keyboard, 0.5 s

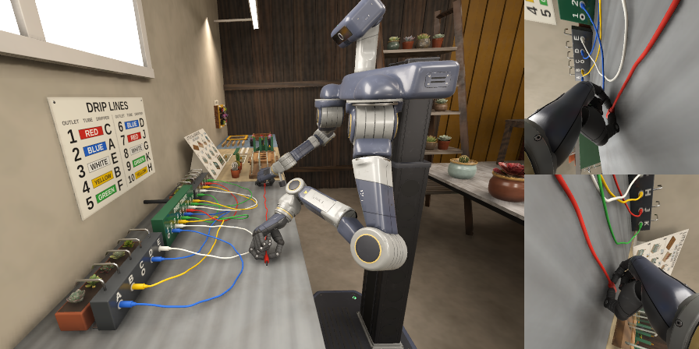R -3 457 1257, 1 75 66, -100 -1 2, 1, tips 18 36 106, 19 59 107, 6 43 68, -10 40 60, -21 39 54. L -3 458 610, 2 76 -65, 100 1 4, 1, tips 18 -36 105, 19 -60 106, 6 -45 63, -10 -42 57, -22 -41 51. Base. Camera 458, -1 30 95, 100 4 0

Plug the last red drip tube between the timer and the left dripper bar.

R> d1 r22 s3 x1 thumb 0 -4 2 index 0 4 3 middle 1 1 -3 ring -1 2 -3 little 0 2 -3 L> d1 r22 w3 x1 thumb -1 6 3 index -1 -5 3 ring 0 -1 -1 little -1 -2 0
